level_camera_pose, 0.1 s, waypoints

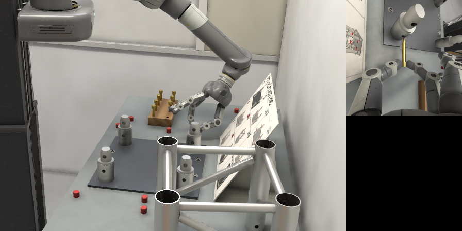R 116 719 1539, -52 76 -40, -85 -50 17, 8, tips 0 -18 175, 30 95 176, 0 14 177, -30 108 170. Base. Camera 775, 2 41 91, 100 -4 0
R529680635448576460415450517008t500500500i500500500m500500500r500500500 B500500500

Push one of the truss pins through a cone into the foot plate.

R529679635448576460415450517000t500523489m500467482 B501500500
